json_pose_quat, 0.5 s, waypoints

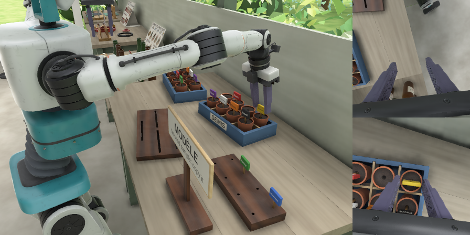R 681 -272 113, 23 -3 -97, -12 -99 0, 50. L 341 351 323, 0 0 -100, -93 37 0, 65. Base. Camera -71 -824 563, 49 73 -49, 82 -57 -2
{"right": {"position": [0.681, -0.272, 0.113], "rotation": [0.007, 0.991, -0.061, 0.116], "gripper": 0.050}, "left": {"position": [0.341, 0.351, 0.323], "rotation": [0.001, 0.559, -0.829, 0.002], "gripper": 0.065}, "base": [0.000, 0.000, 0.000]}

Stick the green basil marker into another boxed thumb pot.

{"right": {"position": [0.620, -0.310, 0.150], "rotation": [-0.009, 0.996, -0.081, 0.035], "gripper": 0.054}, "left": {"position": [0.340, 0.351, 0.323]}}
